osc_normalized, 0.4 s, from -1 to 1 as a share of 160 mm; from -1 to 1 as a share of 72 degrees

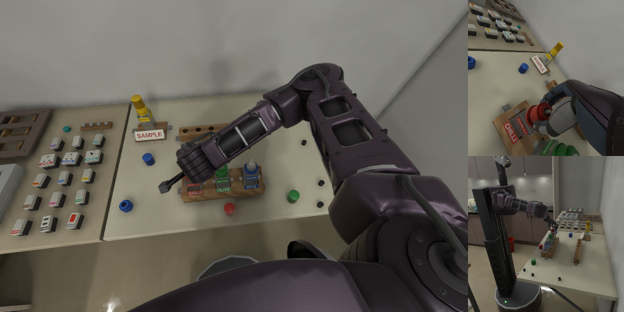R 419 8 144, 0 1 -100, 99 16 0, 29, tips 13 17 105, 20 58 105, 5 59 105, -8 36 47, -18 35 43. Base. Head -19 58. Camera 117 -25 655, 51 -17 -84, -32 -95 0

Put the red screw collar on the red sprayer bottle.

[0.000, -0.008, 0.004, -0.005, -0.006, -0.016, 0.66, 0.000, 0.000, 0.000, 0.000, 0.000, 0.000, 0.000, 0.000, 0.000, 0.000, 0.000, 0.000, 0.000, 0.000, 0.000, 0.000, 0.000, 0.000, 0.000, 0.000]
